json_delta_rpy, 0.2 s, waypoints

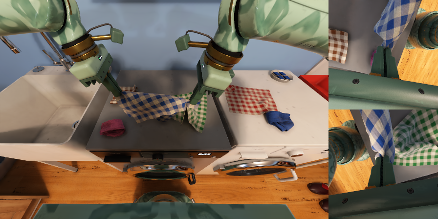R 399 -89 1056, 2 20 -98, 99 -13 -1, 2. L 432 151 1057, 1 -26 -97, -100 -6 1, 2. Base. Head 0 52. Camera 171 0 1296, 62 0 -78, 0 -100 0

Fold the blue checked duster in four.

{"right": {"position": {"x": -0.1, "y": 0.0, "z": -0.2}, "grip": 0.01}, "left": {"position": {"x": 0.1, "y": 0.1, "z": -0.1}, "rotation": {"roll": 0.3, "pitch": 0.4, "yaw": -0.6}}, "base": {"forward": 0.0, "left": 0.6, "turn_left": 0.0}, "head": {"pan": 0.2, "tilt": 0.0}}
